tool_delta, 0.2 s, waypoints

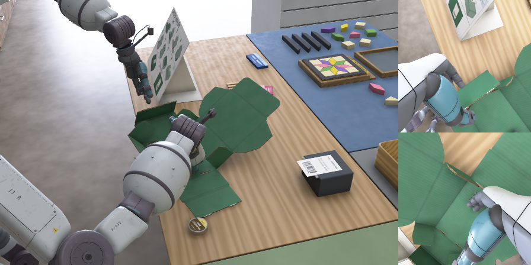R -84 847 1154, -38 28 88, 34 93 -15, 119, tips 21 -23 146, 30 140 148, 6 139 149. L -209 784 1348, 37 71 -60, 20 -69 -70, 39, tips 21 -17 154, 21 -99 155, 8 -54 93. Base. Camera 941, -2 58 82, 100 4 0

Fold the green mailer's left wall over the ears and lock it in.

R498509500502500501500t500500500i500500500m496520492 L502499501500500500499t500501500i500500500m499500500 B500500500
